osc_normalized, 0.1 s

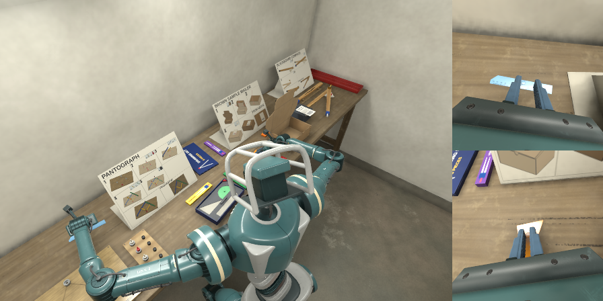R 555 -429 20, 60 29 -75, 44 -90 0, 9. L 581 548 61, 65 2 -76, 4 -100 1, 26. Base. Camera -339 405 1112, 62 -42 -67, -56 -83 0

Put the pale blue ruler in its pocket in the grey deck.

[-0.001, 0.004, 0.044, 0.000, 0.000, 0.000, 0.87, 0.000, 0.000, 0.013, 0.000, 0.000, 0.000, 0.52, 0.000, 0.000, 0.000]
